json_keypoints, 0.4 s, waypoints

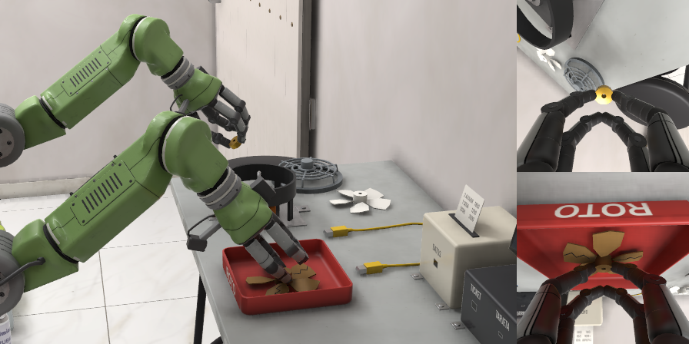R 569 -230 35, 63 -4 -78, 6 100 0, 17, tips 18 -16 147, 18 18 146, -18 6 143, -18 -5 143. L 602 200 93, 66 -1 -75, -52 71 -47, 19, tips 18 18 146, 18 -16 147, -18 -6 146, -18 4 146. Base. Camera 211 -1291 609, 26 90 -36, 96 -28 0
{"right": {"points": [493.2, -225.0, 128.2, 567.7, -248.4, 35.1, 570.0, -211.0, 35.1], "thumb": [18.4, -15.5, 146.6], "index": [18.4, 18.0, 146.4], "middle": [-18.4, 6.1, 143.1], "ring": [-18.4, -4.9, 142.7]}, "left": {"points": [522.8, 201.5, 183.6, 591.8, 214.3, 84.3, 612.2, 186.7, 102.6], "thumb": [18.3, 18.4, 146.0], "index": [18.4, -16.4, 146.5], "middle": [-18.4, -6.0, 146.3], "ring": [-18.4, 4.2, 146.4]}, "base": [0.0, 0.0, 0.000]}

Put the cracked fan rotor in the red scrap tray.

{"right": {"points": [493.5, -222.9, 130.9, 567.0, -250.9, 37.7, 570.7, -207.7, 37.7], "thumb": [18.4, -19.1, 146.9], "index": [18.4, 21.7, 146.7], "middle": [-18.4, 9.5, 143.4], "ring": [-18.4, -8.3, 143.1]}, "left": {"points": [522.8, 201.5, 183.8, 595.7, 209.0, 88.0, 608.3, 191.9, 99.3], "thumb": [18.3, 3.6, 140.0], "index": [18.4, 4.7, 138.0], "middle": [-18.4, 16.9, 134.0], "ring": [-18.4, -19.3, 133.3]}, "base": [-0.8, 0.0, 0.000]}
